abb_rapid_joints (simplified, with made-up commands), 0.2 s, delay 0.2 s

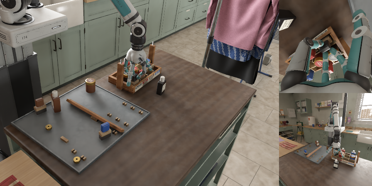R joints -29 47 93 0 40 -151, 563 282 964, 0 0 -100, -100 -1 0, 26, tips 0 -22 147, 98 -31 141, 12 17 146, -12 16 146, -100 -32 139. Torso joints 822. Base. Camera 1215 -725 1683, -43 70 -57, 82 57 9
MoveAbsJ [-29.3,46.8,93.3,-0.3,39.6,-151.2], v10, fine, tool0;
g_MoveTo 26.1;
Set_thumb [0.0,-22.1,146.6];
Set_index [97.6,-31.4,140.6];
Set_middle [12.3,16.5,146.3];
Set_ring [-12.1,16.5,146.4];
Set_little [-100.4,-32.3,139.2];
Set_torso [821.9];
Set_base [0.0,0.0,0.0];

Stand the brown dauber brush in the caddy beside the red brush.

MoveAbsJ [-29.1,39.9,94.7,-0.2,45.2,-150.5], v300, fine, tool0;
g_MoveTo 27.0;
Set_thumb [0.0,-22.0,146.6];
Set_index [111.5,-36.5,130.1];
Set_middle [12.8,17.0,146.4];
Set_ring [-12.6,16.9,146.5];
Set_little [-112.1,-36.2,130.4];
